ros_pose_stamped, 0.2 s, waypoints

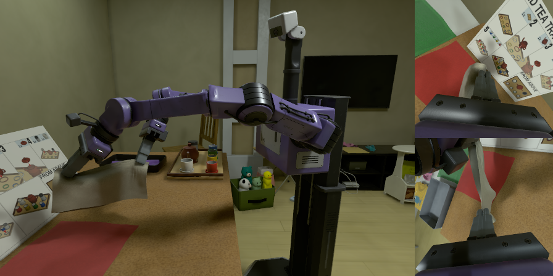R 633 210 191, 37 43 -82, 37 -88 -29, 2. L 807 283 195, 71 3 -70, 37 -87 34, 2. Base. Camera 536 907 410, -15 -96 -22, -99 15 -1
right_pose: {position: {x: 0.6329, y: 0.2098, z: 0.1913}, orientation: {x: -0.943, y: -0.153, z: -0.227, w: 0.190}}
right_gripper: {position: 0.0019}
left_pose: {position: {x: 0.8066, y: 0.2829, z: 0.1953}, orientation: {x: 0.890, y: 0.244, z: 0.376, w: 0.086}}
left_gripper: {position: 0.0019}
base: {forward: 0.0000, left: 0.0000, turn_left: 0.000}

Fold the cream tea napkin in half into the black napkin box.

right_pose: {position: {x: 0.6324, y: 0.2084, z: 0.1920}, orientation: {x: -0.943, y: -0.153, z: -0.227, w: 0.190}}
right_gripper: {position: 0.0027}
left_pose: {position: {x: 0.8068, y: 0.2822, z: 0.1951}, orientation: {x: 0.889, y: 0.243, z: 0.378, w: 0.086}}
left_gripper: {position: 0.0013}
base: {forward: 0.0000, left: 0.0000, turn_left: -0.122}
